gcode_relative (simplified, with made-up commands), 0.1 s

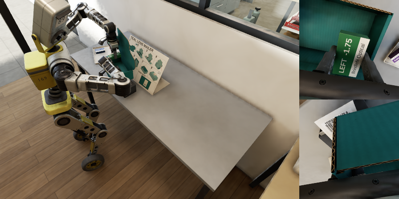R 383 -95 907, 46 0 -89, 0 100 0, 9. L 402 76 1003, 0 0 -100, 0 100 0, 49. Base. Camera 113 -1061 1791, 30 60 -74, 89 -45 0

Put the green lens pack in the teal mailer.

T1 G91 G1 X0.0 Y0.0 Z0.0 A0.0 B0.0 C0.0 S0.0
T2 G91 G1 X-0.3 Y0.4 Z-9.5 A0.0 B0.0 C0.0 S46.3
